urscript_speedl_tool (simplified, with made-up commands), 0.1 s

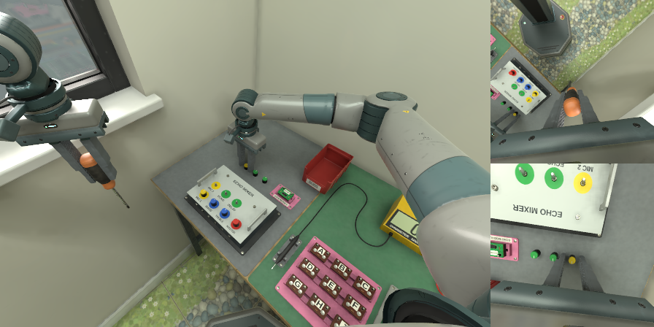R 5 612 523, 1 100 0, -72 0 69, 34. L -311 372 292, 0 100 0, -98 0 -22, 29. Base. Head -12 49. Camera 629, 0 76 66, 100 0 0

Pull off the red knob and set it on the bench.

right: speedl(in_tool([0.008, -0.006, -0.172, 0.00, 0.00, 0.00]), a=5)
right: rq_move(188)
left: speedl(in_tool([0.000, 0.000, 0.000, 0.00, 0.00, 0.00]), a=5)
left: rq_move(255)
set_base([0.000, 0.000, 0.00])
set_head([0.00, 0.00])
